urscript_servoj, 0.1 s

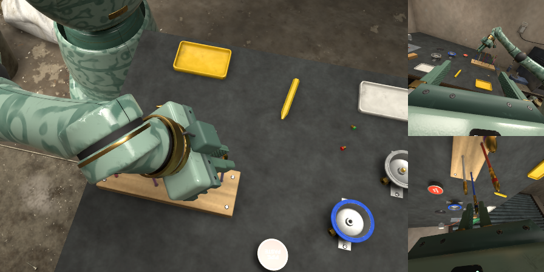R joints 117 21 -63 53 132 -105 -5, 735 -109 140, 18 56 -81, -95 30 0, 14. L joints -48 72 101 141 141 -35 172, 455 259 240, 67 -74 -10, -74 -67 6, 110. Torso joints 105. Camera 861 -238 627, -32 24 -92, 60 80 0
servoj([2.0345, 0.3731, -1.1048, 0.9242, 2.3109, -1.8390, -0.0873]) # right
rq_move(223) # right
servoj([-0.8458, 1.2634, 1.7596, 2.4640, 2.4566, -0.6107, 3.0087]) # left
rq_move(0) # left
set_torso([0.105])

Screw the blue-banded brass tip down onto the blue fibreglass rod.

servoj([2.0357, 0.3609, -1.0985, 0.8965, 2.3215, -1.8589, -0.1275]) # right
servoj([-0.8449, 1.2631, 1.7578, 2.4633, 2.4593, -0.6112, 3.0059]) # left
